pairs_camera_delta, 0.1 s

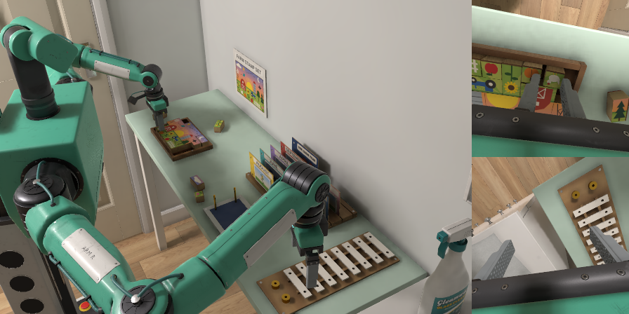R 145 222 1047, 6 82 57, -15 -55 82, 110. L -294 -123 1899, 7 82 57, -45 -48 75, 30. Base. Camera 1004, -6 -82 -57

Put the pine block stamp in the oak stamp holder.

R: position x=+0 y=+0 z=+0 | L: position x=-2 y=-19 z=+2 rotation rx=+0.4 ry=+5.3 rz=+3.7 | base forward=+0 left=+0 turn_left=+0.0
